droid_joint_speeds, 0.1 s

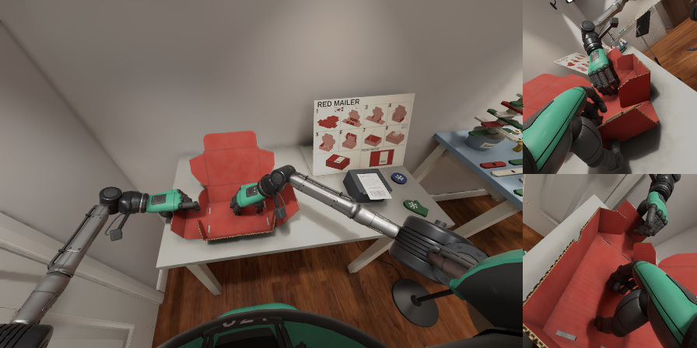R joints 35 27 -55 85 67 -55 -52, 443 -18 18, 11 0 -99, 8 100 1, 53, tips 15 13 124, 21 80 125, 4 81 125, -12 81 122, -28 83 109. L joints 19 30 -16 70 97 -79 -94, 443 178 37, 4 -44 -90, -8 89 -44, 30, tips 16 -15 107, 16 -77 107, 6 -44 75, -10 -40 66, -21 -39 60. Torso joints 333. Base. Head -8 46. Camera 95 -11 608, 66 -10 -75, -14 -99 1

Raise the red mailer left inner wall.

[0.01, 0.02, 0.01, 0.02, 0.02, -0.01, -0.01, 0.44, 0.000, 0.000, 0.000, 0.000, 0.000, 0.000, 0.000, 0.000, 0.000, 0.000, 0.000, 0.000, 0.000, 0.000, 0.000, 0.01, 0.06, -0.32, 0.36, -0.16, 0.32, 0.38, 0.70, 0.000, 0.000, 0.000, 0.000, 0.000, 0.000, 0.000, 0.000, 0.000, 0.000, 0.000, 0.000, 0.000, 0.000, 0.000, -0.009, 0.000, 0.000, 0.00, 0.00, 0.00]
